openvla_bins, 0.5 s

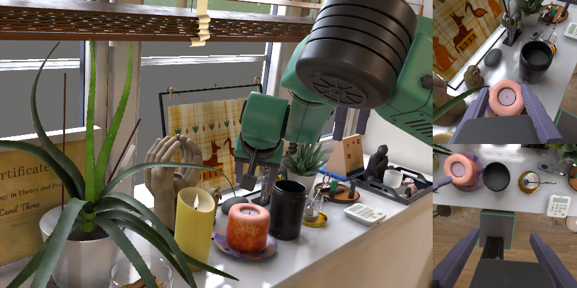R 268 -26 928, -10 95 30, 70 -15 69, 80. L 76 71 914, 1 50 87, 98 17 -11, 50. Camera 497, 10 -95 -30

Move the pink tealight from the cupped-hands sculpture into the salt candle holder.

128 128 128 128 128 128 255 128 126 126 128 128 128 255
